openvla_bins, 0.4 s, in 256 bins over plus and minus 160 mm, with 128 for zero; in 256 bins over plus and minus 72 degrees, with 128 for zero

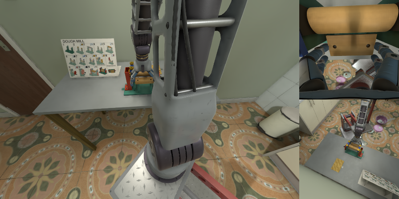R -37 -108 606, -1 63 77, 100 -5 5, 108, tips 18 -56 146, 18 68 144, -18 69 147, -18 -69 147. Base. Head -51 47. Camera 480, 0 -68 -73

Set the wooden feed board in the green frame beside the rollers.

128 129 129 128 128 128 188 128 128 128 128 128 128 128 128 128 128 128 128 128 128 128 128 128
